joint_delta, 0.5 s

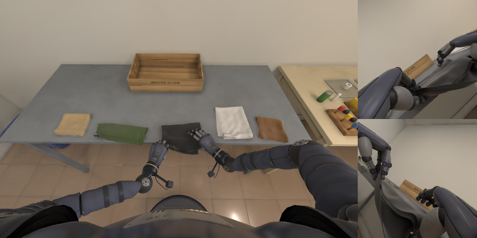R joints 47 32 -123 72 -94 -63 162, 478 -84 -4, 58 54 -60, 44 41 80, 82, tips 14 -2 124, 22 95 125, 4 95 125, -13 95 122, -27 94 107. L joints 8 34 -71 96 -80 -47 113, 428 61 19, 65 -23 -72, -68 23 -69, 0, tips 15 -38 126, 22 -53 126, 3 -52 127, -13 -47 122, -28 -49 110. Torso joints 806. Base. Head 0 55. Camera 122 0 706, 57 0 -82, 0 -100 0

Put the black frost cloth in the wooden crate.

R497495504502504503492499t500500500i500500500m500499500r500500500l499502500 Lt502473490i498515495m501510495r500499500l500499500 E500500
